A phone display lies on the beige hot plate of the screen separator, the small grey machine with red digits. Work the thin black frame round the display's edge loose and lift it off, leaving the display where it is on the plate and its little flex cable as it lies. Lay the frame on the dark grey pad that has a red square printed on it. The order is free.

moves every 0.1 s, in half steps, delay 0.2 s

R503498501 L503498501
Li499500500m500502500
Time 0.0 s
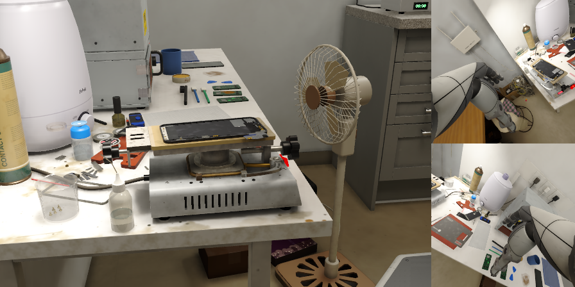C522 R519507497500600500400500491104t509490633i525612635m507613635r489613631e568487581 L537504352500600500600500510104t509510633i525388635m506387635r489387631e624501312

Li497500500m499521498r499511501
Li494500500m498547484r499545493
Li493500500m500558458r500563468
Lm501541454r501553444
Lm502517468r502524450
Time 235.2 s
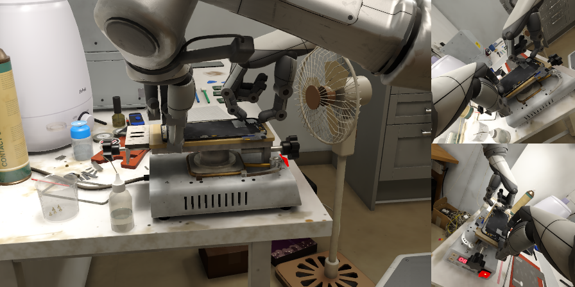C522 R514556403481598498402481490007t517534622i518568624m507547580r489543571e549518496 L488557386499598517505517402005t517465622i518434624m507453580r489456571e571525356

Rt500502500
hold
R498502501
R498502496t500503500
R499502492
R500502489
R500502489t501505499
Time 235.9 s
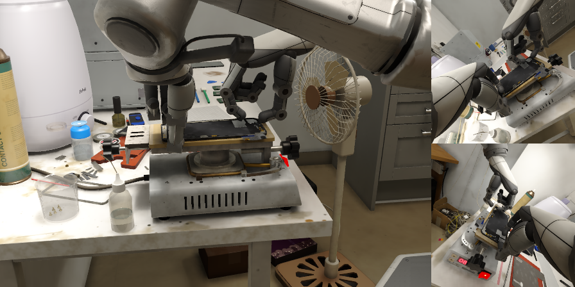C522 R514556403481598498402481490008t517533623i518568624m507547580r489543571e549518496 L488557386499598517505517402006t517465622i518433624m507453580r489456571e571525356

R501504487
R501504487 Li499499502
Rt501508498
Li500502501
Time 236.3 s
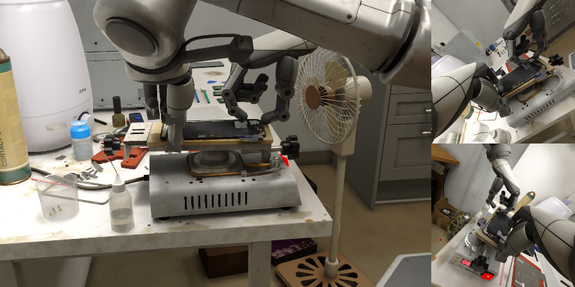C522 R514556400481598498402481490010t516531623i518568624m507547580r489543571e550518493 L488557386498598518505518402007t517465622i518429625m507453580r489456571e571525356

Rt502509498 Li500504501
Rt502510498 Li500505500
hold
R498502495t502511497 Li501506500
R500502489t502511497 Li501507499
R500502485t502512497 Li501508499
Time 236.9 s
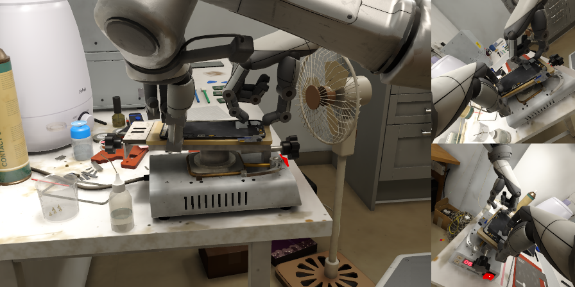C522 R515556400481598498402481490010t516532623i518568624m507547580r489543571e550518493 L488557386498598518505518402008t517465622i518429625m507453580r489456571e571525356

R500502485t502513497
R498502486 Li501508499
R498502486t503513496 Li501508499
Rt503514496
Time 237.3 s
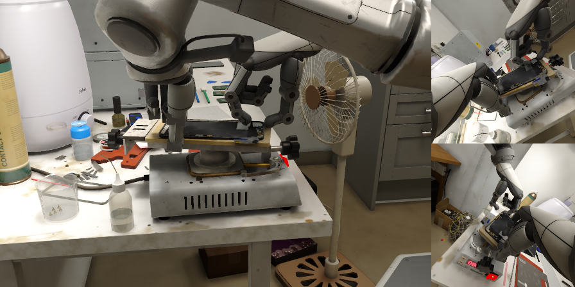C522 R515556398481598498402481490009t517532623i518568624m507547580r489543571e550518490 L488557386498598518505518402006t517465622i518431624m507453580r489456571e571525356

Rt502511496
hold
L501514497i500503501
R496498500 Li500502501
R496498495
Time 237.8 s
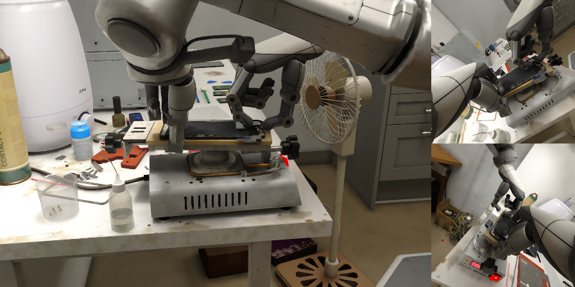C522 R516556396481598498402481490005t517536622i518568624m507547580r489543571e551518489 L488557386499598517505517402004t517465622i519436623m507453580r489456571e571525356

R499498492t502509497 Li499501501
R500498489 Li499500502
R499498487t502508497 Li499500502
R499498487 Li499499502
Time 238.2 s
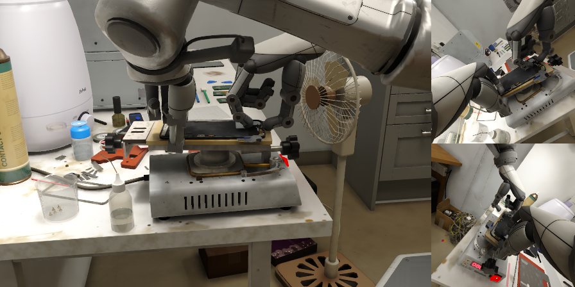C522 R516556395481598498402481490005t517537622i518568624m507547580r489543571e551518488 L488557386499598517505517402004t517465622i519436623m507453580r489456571e571525356

R498498490t501506497
R498498495 Li499499502
Rt501505498
Rt501504498 Li499499503
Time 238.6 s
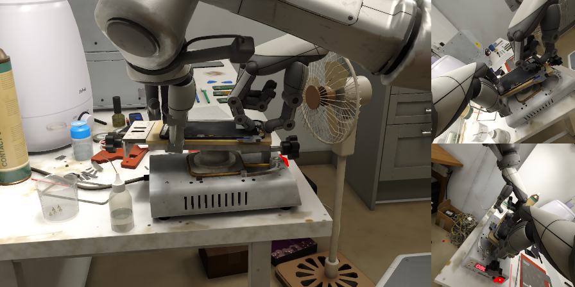C522 R516556392481598498402481490003t518538622i518568624m507547580r489543571e552518485 L488557386499598517505517402005t517465622i519435623m507453580r489456571e571525356

hold
Rt501503499
R501500502 L500514500
R504498500t500502499 Li499498503
R507496501t500501500
R507496501t499497501
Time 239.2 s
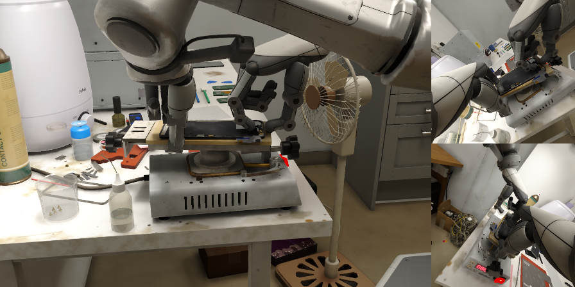C522 R516556392481598498402481490002t518539621i518568624m507547580r489543571e552518485 L488557386499598517505517402005t517465622i519435623m507453580r489456571e571525356

R504494500t499496502
R503492501t499496501 Li499497503
hold
R501498502 Li498496503
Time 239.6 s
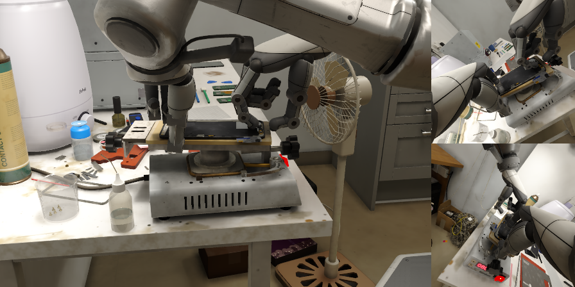C522 R517555392481598498402481490005t517537622i518568624m507547580r489543571e552518485 L488557386499598517505517402005t517465622i519435623m507453580r489456571e571525356

hold
hold
L503514497
L505514496i498496503
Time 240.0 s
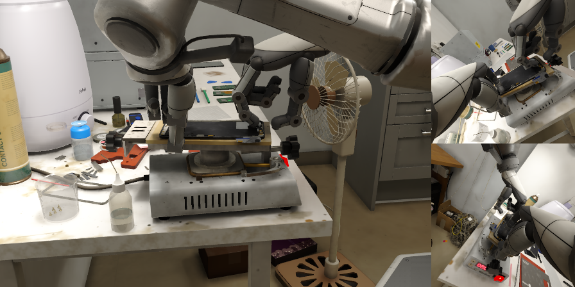C522 R518555392481598498402481490006t517535622i518568624m507547580r489543571e552517485 L488557386499598517505517402005t517465622i518434623m507453580r489456571e571525356

L505514496
L506514495
L506514495
L506514495i499498503
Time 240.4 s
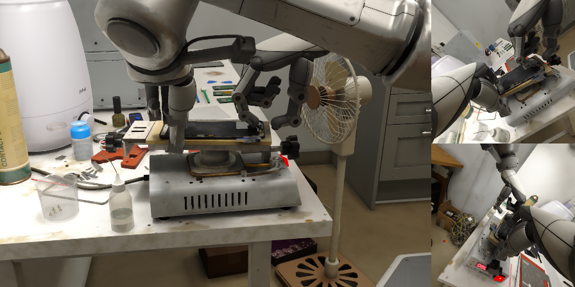C522 R517555392481598498402481490006t517535622i518568624m507547580r489543571e552517485 L488557385499598517505517402006t517465622i518432624m507453580r489456571e572525355

L507514497i499499503
L507514497
L507514497
L507514497
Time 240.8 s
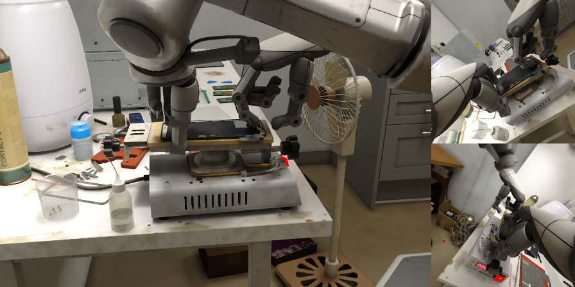C522 R517555392481598498402481490006t517535622i518568624m507547580r489543571e552517485 L489557384498598517505518402006t517465622i518433624m507453580r489456571e572525354

Li499499502
hold
Li499499502
hold
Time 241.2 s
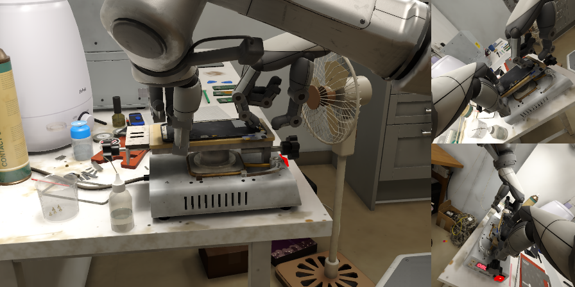C522 R517555392481598498402481490006t517535622i518568624m507547580r489543571e552517485 L490557383498598517505518402006t517465622i518433624m507453580r489456571e573526353

hold
L503506501
L501498502
L495494502498496501500i499500502
L486492504500494500500i499500501
L476492506502490499500
L468496506503486501500i500501498
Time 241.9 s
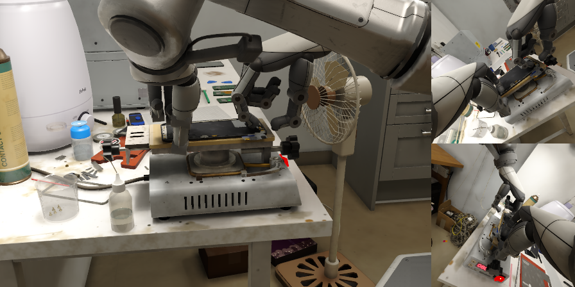C522 R517555392481598498402481490006t517535622i518568624m507547580r489543571e552518485 L489556383499599517506517402006t517465622i518432626m507453580r489456571e573525353

L469500505503484501500
L476502504503488501500
L488508503i500501499
L499510503
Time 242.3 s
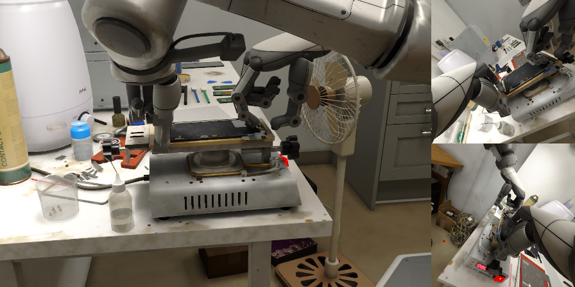C522 R517555392481598498402481490006t517535622i518568624m507547580r489543571e552517485 L482556384498598519515519403006t517465622i518433625m507453580r489456571e569522358

L503512501
L504510500
L504512500
L503516501
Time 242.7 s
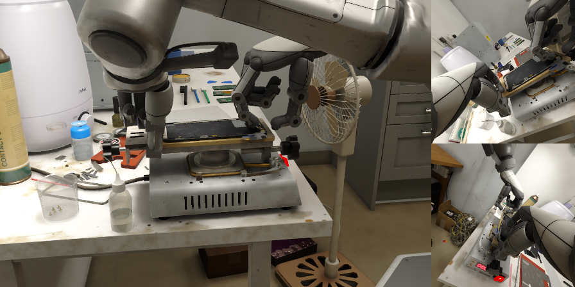C522 R517555392481598498402481490006t517535622i518568624m507547580r489543571e552517485 L480558384497598520517520404005t517465622i518434623m507453580r489456571e568522360

hold
Li499498503
Li499497504
hold
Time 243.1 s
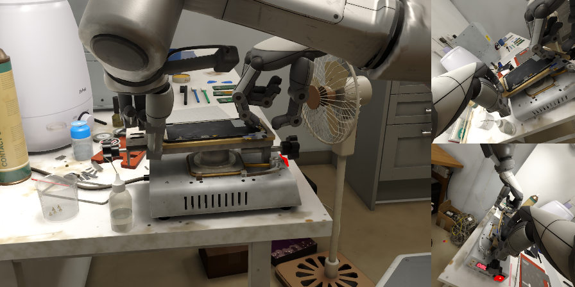C522 R518555392481598498402481490006t517535622i518568624m507547580r489543571e552517485 L480558384496598520517520404005t517465622i519435621m507453580r489456571e568522360

R499498503500502500500 Li499497505
R497498503500506500500 Li499496505
R495498504500510500500
R497502503500512500500 Li498495505
R497506503500514500500 Li498495505
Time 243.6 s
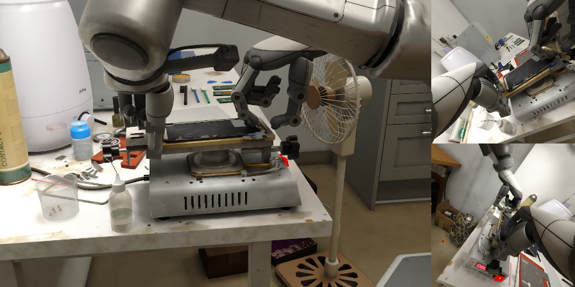C522 R517555392481598499402481493006t517535622i518568624m507547580r489543571e553517484 L480558384496598520517521404004t517465622i519435622m507453580r489456571e568521360

R499506503 Li498495505
R498506501 L503516501497498499500i498495504
Li498495504
R501502502
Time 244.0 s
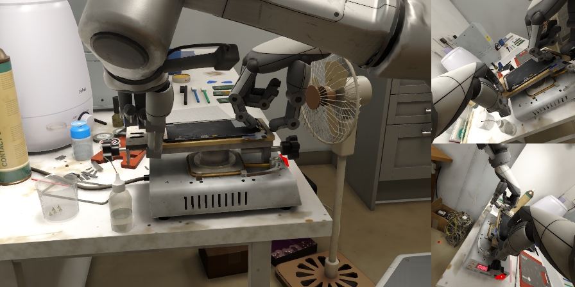C522 R517556393481598500402481500006t517535622i518568624m507547580r489543571e554518482 L480557384496598520517521404005t517465622i518434624m507453580r489456571e568521360

R498502501
R495500502
R494500501
hold
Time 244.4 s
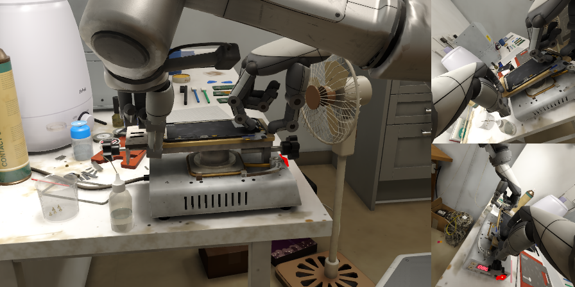C522 R516557393481598500402481500006t517535622i518568624m507547580r489543571e554519482 L480557384496598520518521404006t517465622i518433624m507453580r489456571e568522360

R498500501
hold
Rt500500501
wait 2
R498500501500496500500
R496500502500494500500
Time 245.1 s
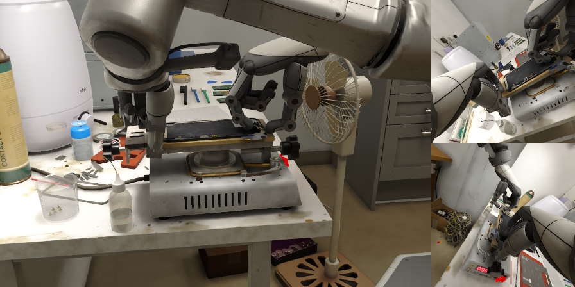C522 R516556393481598500402481500006t517535622i518568624m507547580r489543571e554519482 L480557384496598520518521404006t517465622i518433624m507453580r489456571e568522360

R496502502t500501500 Li499497503
R496502502498498501500
hold
R499502503500500500500
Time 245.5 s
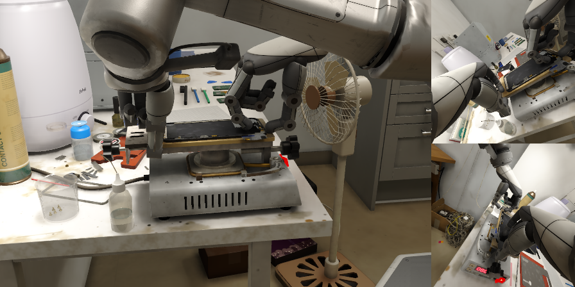C522 R515556392481598500402481497007t517534623i518568624m507547580r489543571e553518483 L480557384496598520518521404006t517465622i518433624m507453580r489456571e568522360

Li499498503
Rt500502500
R494502507500498500500
R493500510500496500500t500503499
R492502512500494500500
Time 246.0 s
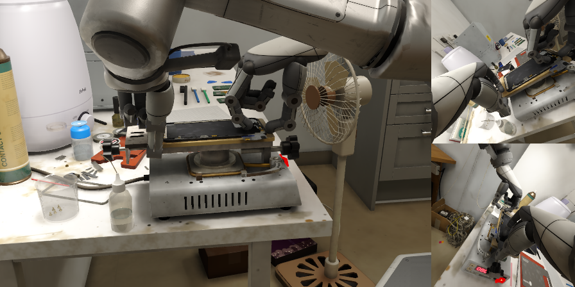C522 R515556392481598499402481497007t517534623i518568624m507547580r489543571e553519483 L480557384496598520518521404006t517465622i518433624m507453580r489456571e568522360

R493502514500492500500 L503518503
R494502516500492500500t501505499e491496524 Li499497503
R493502514500492500500
R493500514500492500500t501506499
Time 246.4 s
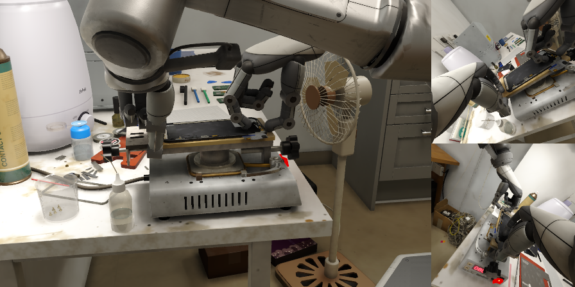C522 R515556394481598498402481492008t517533622i518568624m507547580r489543571e552518487 L480557383496598520518521404005t517465622i518435623m507453580r489456571e568522360

R494500516500492500500 Li499495504
R494502516501492502500 Li498494504
R493502514501492502500t501507499 Li498493504
R493502514500494500500
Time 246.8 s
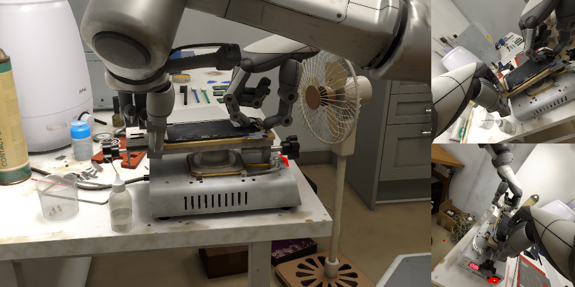C522 R515556396482598497403481486008t517533623i518568624m507547580r489543571e550518491 L480558384496598520518520404004t517465622i519436623m507453580r489456571e568522360

R494502516500492500500t501507499 L502516504i498492505
R492502517500492500500t501508499 Li498491505
R491502515500492500500t501507498
R491502515500492500500t501507498 Li498490506
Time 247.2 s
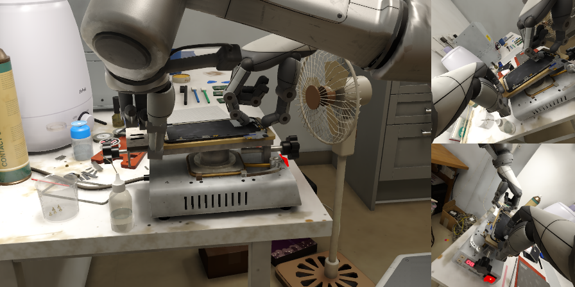C522 R514556398481598496404481481008t517534623i518568624m507547580r489543571e549518495 L481558383496598520518520404004t517465622i519436622m507453580r489456571e568522360

R493502514500492500500t501508498 Li498489506
R492502517500492500500 Li497489506
R492502517500492500500t501508498 Li497488506
hold
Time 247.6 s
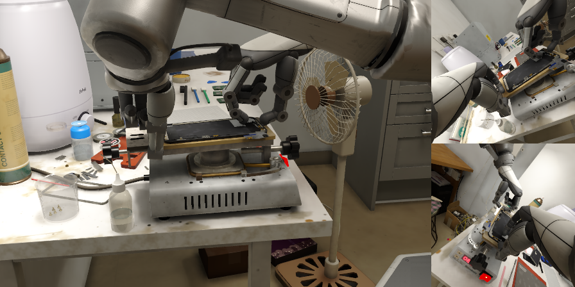C522 R514556400482598495405481475007t517534623i518568624m507547580r489543571e548519499 L481558383496598520518520404004t517465622i519436622m507453580r489456571e568522360

Li497487506
Li497486506
hold
Rt501508497 Li497486507
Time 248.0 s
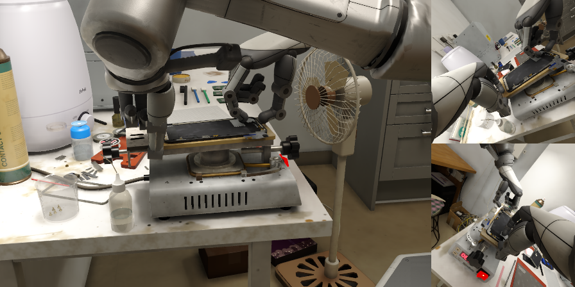C522 R514556401482598494406481471007t517535623i518568624m507547580r489543571e548519501 L481558383496598520518520404004t517465622i519436623m507453580r489456571e568522360

R492500510500492500500
R491500515500486500500 Li497486507
R490500518498482501500 Li497486506
R490500516500480500500e494494536
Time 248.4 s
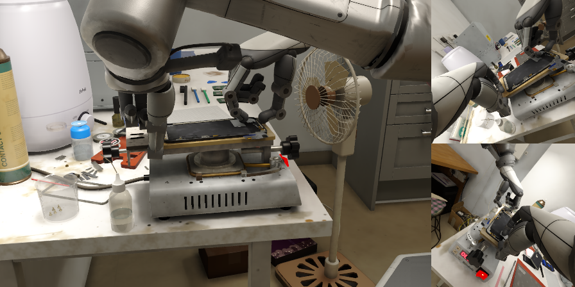C522 R514556402482598494407481468007t517534622i518568624m507547580r489543571e548519502 L481557383496598520518520404005t517465622i518434624m507453580r489456571e568522360

R490500511500474500500e494490536
R494500505500466500500
R496500502500462500500 Li498492504
R497500499498462501500 Li499497503
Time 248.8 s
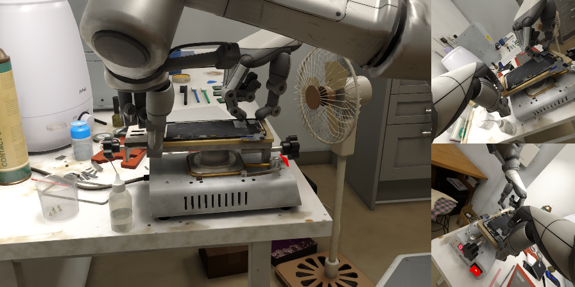C522 R513556404484598491414481452006t517535622i518568624m507547580r489543571e546518510 L480557384496598520518521404008t517465622i517428626m507453580r489456571e568522360

R499498498498462501500t500502500 L503520501i500503502
R499498498500462500500t500501500 Li500506501
R499498498499462498500t500500501 Li501508500
R499500498499462498500t500499501e497476523 Li501510499
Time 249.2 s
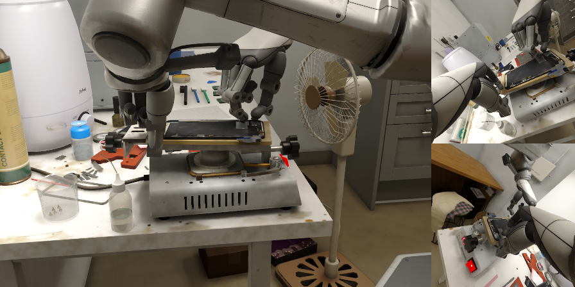C522 R513557404486598487431481430001t518540621i518568624m507547580r489543571e546517517 L480557384496598521518521404011t517465622i516422627m507453580r489456571e568522360

R499500498498462501500t500498501 L504520498i501511498
R500500496500462500500t500497501 Li501512498
R500502496499462498500 Li501511498
R500502496499462498500t500499500 Li501509499
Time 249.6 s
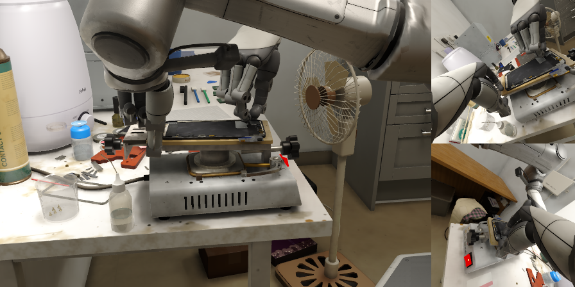C522 R513556403491598483456481412005t517536622i518568624m507547580r489543571e545511521 L480557385496598521518521404007t517465622i518429625m507453580r489456571e568522360

R502502495500464500500 Li501508499
R501502493500464500500 Li501507500
R499502494502466499500
R498504495500470500500t501505500
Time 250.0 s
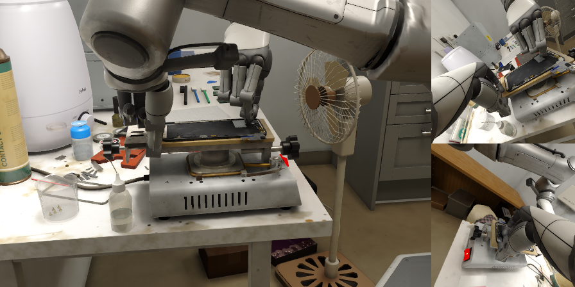C522 R513556403495598481479481404009t517532622i518568624m507547580r489543571e545505521 L480558385496598520518521404005t517465622i518434623m507453580r489456571e568522360

R499504494500482500500 Li500503501
R500504496t501508499
Rt502509499 Li500501502
Rt502510499
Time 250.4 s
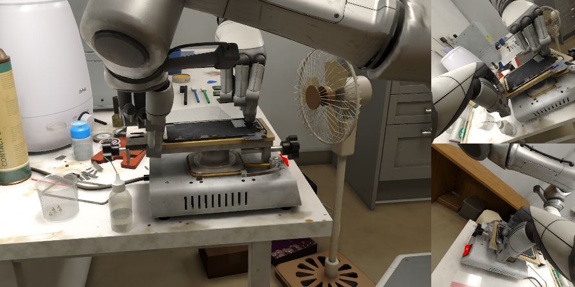C522 R513556403499598481495481402011t516530623i518568624m507547580r489543571e545504518 L480558384496598520518520404004t517465622i519437623m507453580r489456571e568522360

Rt502511498 Li500500502
R498504496499498498500t502512498 Li499499502
R494504496
R491504495500496500500t502512497
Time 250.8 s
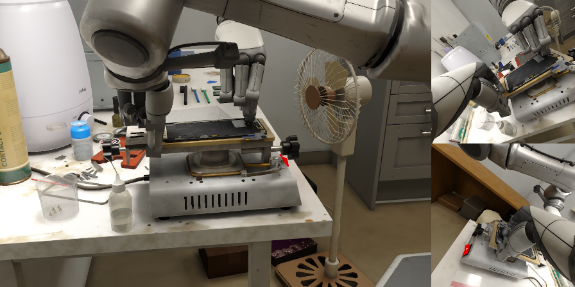C522 R513556403499598481496481402010t516531623i518568624m507547580r489543571e545504518 L480557384496598520518520404004t517465622i519436623m507453580r489456571e568522360

R493504494 Li499500502
R493502494500496500500
R493502494t502511497
R491502495502496499500 Li499500502
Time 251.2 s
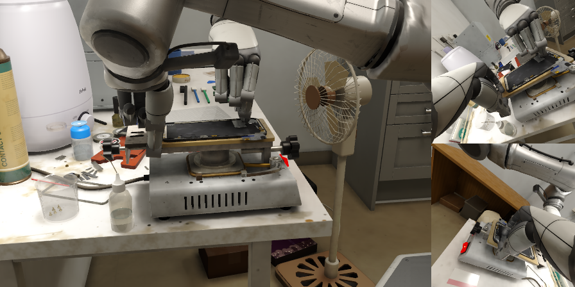C522 R511556403499598480498480402007t517534623i518568624m507547580r489543571e545505517 L480557384496598520518520404005t517465622i518434623m507453580r489456571e568522360

R493502494 Li499499502
R493502494500496500500t502510497
R493500494
R493500494500496500500
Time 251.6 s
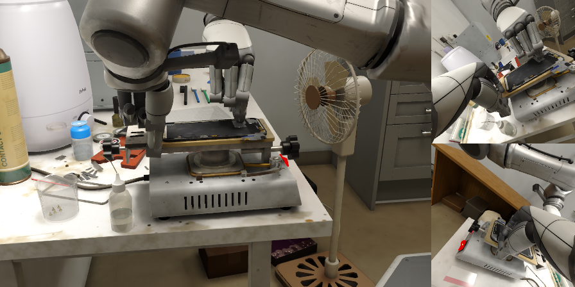C522 R509556403500598481500481402006t517535623i518568624m507547580r489543571e545506516 L480557384496598520518520404005t517465622i518434623m507453580r489456571e568522360

R493500494
R494500496500496500500 Li499499503
R494500496
R496500495
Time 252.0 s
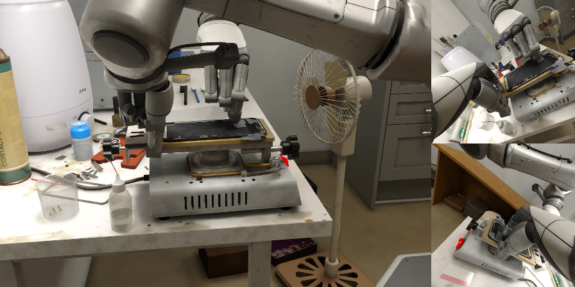C522 R507556403500598480503480402006t517536623i518568624m507547580r489543571e545507514 L480558384496598520518520404005t517465622i518434623m507453580r489456571e568522360

hold
Rt502509497
Rt502508496
Li499498503
R500498500
R500494504502498499500
R499486498506498499500
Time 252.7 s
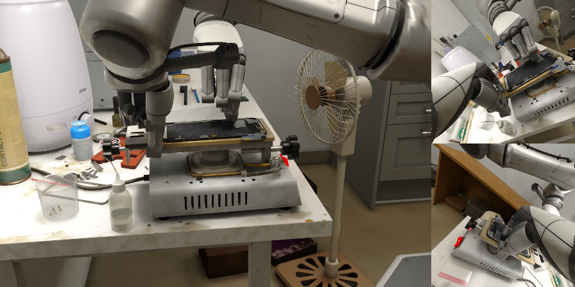C522 R506556403501598480504480402006t517536622i518568624m507547580r489543571e545508513 L480557384496598520518520404005t517465622i518434623m507453580r489456571e568522360

R499484487511500500500t500500501 Li499497503
R492486468521500502500t499494503
R485492452529500502500t499493503 L504516498
R484496444531500501500t499495502 Li499497504
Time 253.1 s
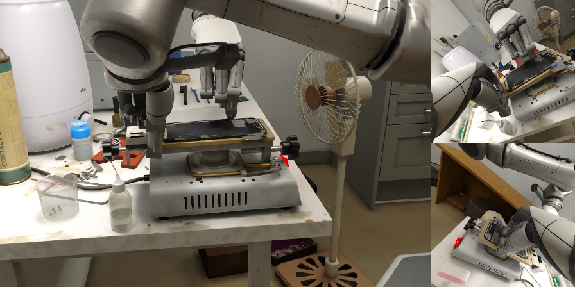C522 R505554402501599484505484401000t519543619i518568624m507547580r489543571e545506510 L480557384496598520518520404005t517465622i518434623m507453580r489456571e568522360

R486502445529502502500 Li499497504
R490506458523502503500
R496512477514500502500 L503518503
R499510494 L503518503i499497503
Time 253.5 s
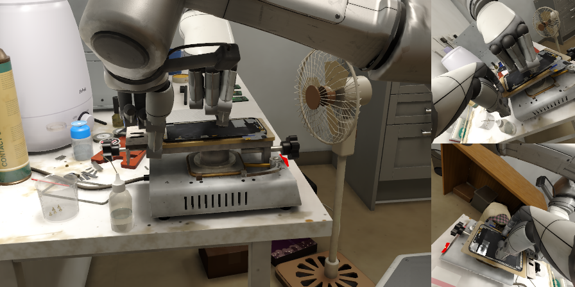C522 R502553392501600505505505400005t517536622i518568624m507547580r489543571e552500483 L480557384496598520518521404005t517465622i518434624m507453580r489456571e568522360

hold
hold
Li499496504
hold
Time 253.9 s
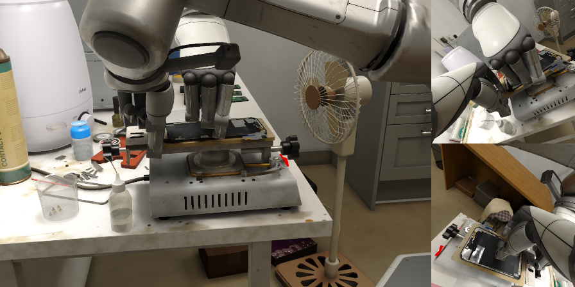C522 R501555389500599511505511401006t517536623i518568624m507547580r489543571e559500469 L480557384496598520518521404005t517465622i518434623m507453580r489456571e568522360

hold
R504500505
R507498506 Li499496503
hold
